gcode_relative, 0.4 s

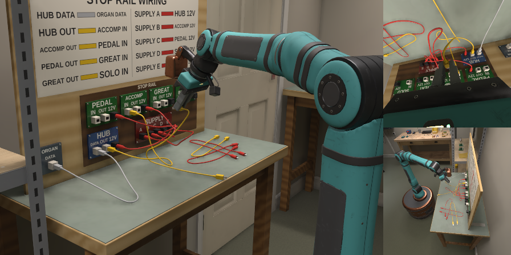R 621 -330 1076, 55 -7 -83, 12 99 -1, 12. Base. Camera -80 788 1374, 49 -83 -27, -86 -51 1

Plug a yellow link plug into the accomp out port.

G91 G1 X80.2 Y-19.1 Z-21.8 A-0.2 B-1.5 C-0.1 S1.1
